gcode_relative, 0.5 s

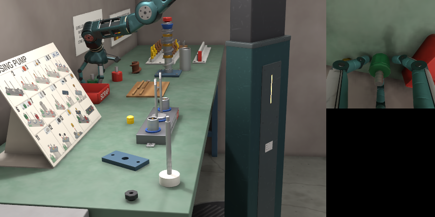R 585 204 29, 17 13 -98, -36 93 6, 62, tips 0 -39 152, 34 20 152, -34 20 153. Base. Camera -978 1290 477, 69 -66 -29, -70 -71 -3

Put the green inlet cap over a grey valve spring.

G91 G1 X0.3 Y0.1 Z-0.5 A0.0 B0.0 C0.0 S52.1
M100 (thumb) 0.0 5.3 0.2
M100 (index) -4.4 -2.1 0.2
M100 (middle) 3.8 -2.7 0.5
